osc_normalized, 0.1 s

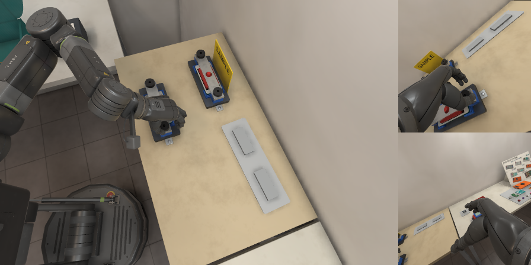R 386 -203 1163, 39 70 -60, 89 -44 7, 96, tips 15 -12 123, 21 106 124, 4 106 125, -13 107 122, -28 104 102. L 464 305 912, 1 0 -100, -95 -30 -1, 36, tips 26 -26 123, 23 -77 125, 6 -76 125, -10 -40 65, -21 -39 59. Camera 525 40 1525, 5 37 -93, 100 -5 3

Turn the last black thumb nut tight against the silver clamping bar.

[0.000, 0.000, 0.000, 0.000, 0.000, 0.000, -1.00, 0.000, 0.000, 0.000, 0.000, 0.000, 0.000, 0.000, 0.000, 0.000, 0.000, 0.000, 0.000, 0.000, 0.000, 0.000, -0.017, -0.003, 0.002, -0.005, -0.002, 0.081, 0.17, -0.010, 0.060, 0.010, 0.000, -0.013, 0.003, 0.000, -0.016, 0.008, 0.000, 0.000, 0.009, -0.003, -0.001, 0.012]
